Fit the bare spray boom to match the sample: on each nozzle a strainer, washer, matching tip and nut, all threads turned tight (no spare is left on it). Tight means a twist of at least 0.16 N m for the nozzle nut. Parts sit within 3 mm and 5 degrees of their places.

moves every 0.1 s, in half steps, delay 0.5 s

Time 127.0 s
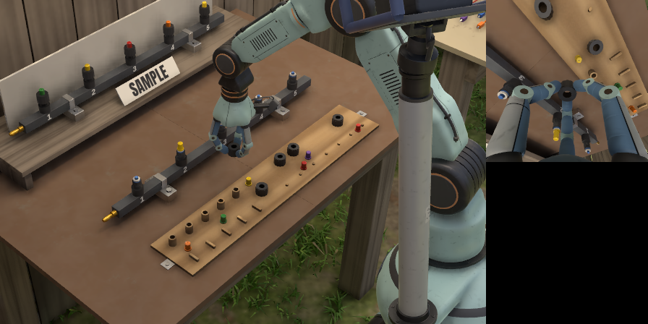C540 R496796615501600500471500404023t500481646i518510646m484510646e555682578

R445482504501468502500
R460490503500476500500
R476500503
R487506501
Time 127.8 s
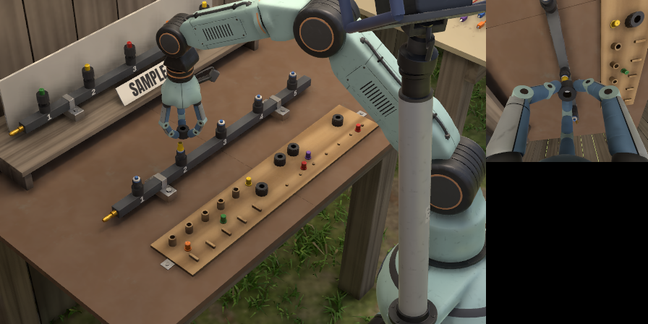C540 R470787616501600500514500401023t500481646i518510646m484510646e542694579

hold
hold
hold
R500510500
R500522500
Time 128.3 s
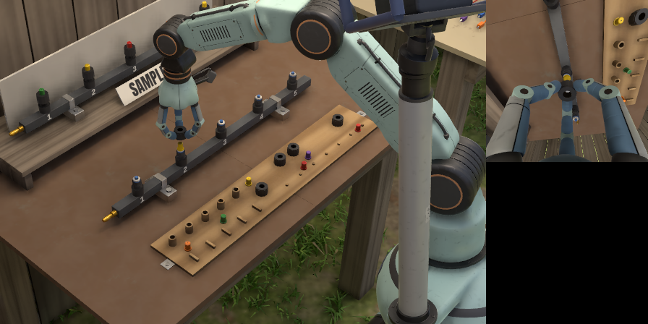C540 R470788616500600500514500401023t500481646i518510646m484510646e542694579

R501534502
R500538503
R498534501
R500526500
R500518500i474486483m524484484
R500514500
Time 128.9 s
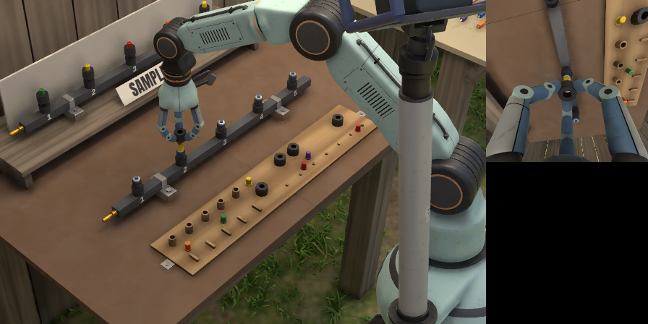C540 R470791616500600500514500401023t500481646i518510646m484510646e541696580

R500510500
hold
hold
hold
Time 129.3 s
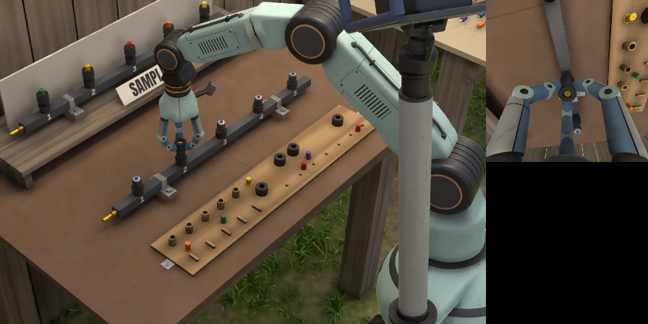C540 R470797617500600500514500401023t500481646i518510646m484510646e539698581

R500500500500544500500
R500500500500588500500
R501500502500604500500
R503500500500604500500
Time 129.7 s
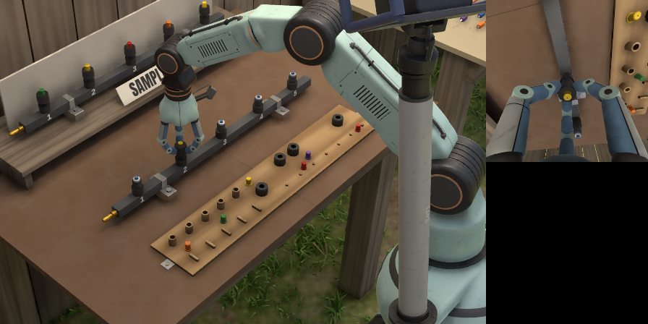C540 R470799617500600500514500401022t500481646i517510646m483509646e539699581

R502500499500606500500
R502500499499604498500
R502500499497606500500
R502500499500606500500
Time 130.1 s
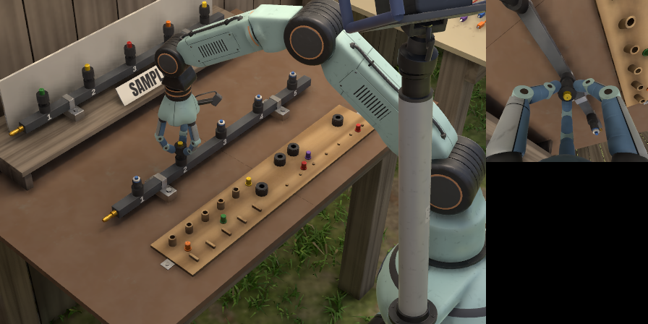C540 R470799617500600500463500407022t500481646i517510646m483509646e539698581

R502500499500604500500
R502500499500604500500
R502500499499604498500
R502500499499606498500
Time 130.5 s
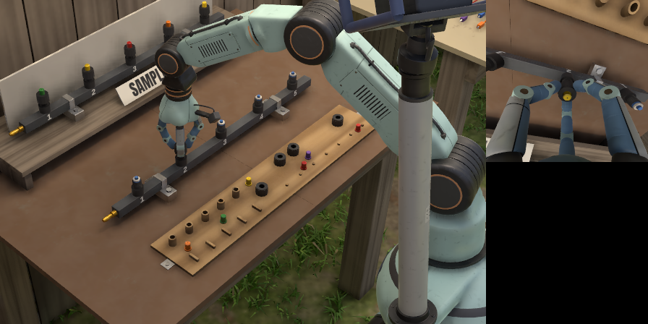C540 R470799617500600500408500461023t500481646i517510646m483509646e539698581

R500500497500608500500
R500500497500608500500
R500500497498606501500
R500500497498606501500
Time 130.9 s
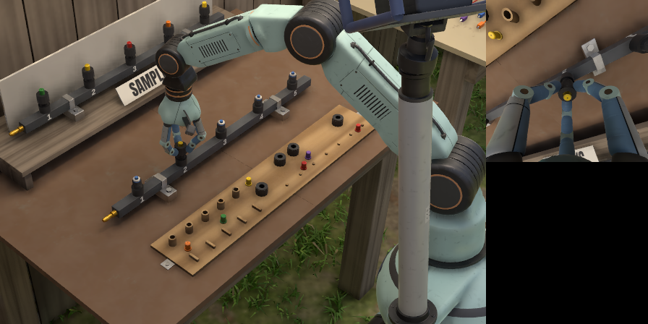C540 R470799616500600500407500537023t500481646i517510646m483510646e539698581

R500500497500606500500
R499500498499606498500
R499500498499606498500
R499500498500606500500
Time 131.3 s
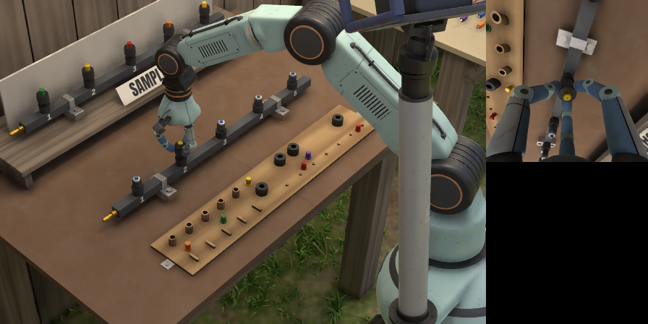C540 R470800616500600500461500592022t500481646i517510646m483510646e539698581

R499500498500608500500
R499500498500606500500i475485484m525485484
R499500498500606500500
R499500498500606500500
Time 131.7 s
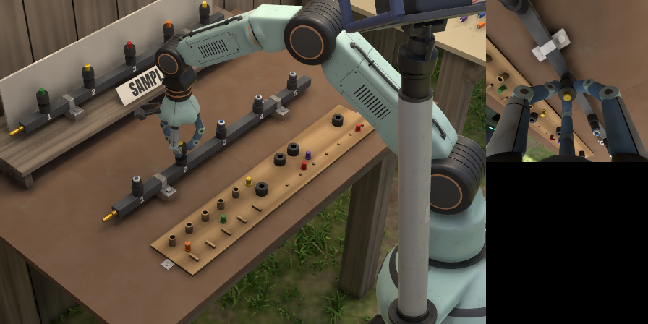C540 R470800616500600500538500593022t500481646i517510646m483510646e539699581

R499500498500608500500
R498500501500598500500
R498500501500562500500
hold
